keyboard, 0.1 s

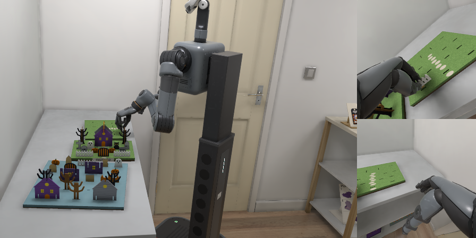R -139 687 2140, -19 85 -50, -86 10 50, 96, tips 17 -13 122, 29 106 123, 6 107 125, -18 107 121. L -253 705 1885, -8 100 -2, 98 8 20, 0, tips 17 -40 123, 24 -54 124, 6 -53 124, -13 -42 57. Base. Camera 764, 3 32 95, 100 -9 0

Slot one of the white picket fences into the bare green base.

L> d1 f2
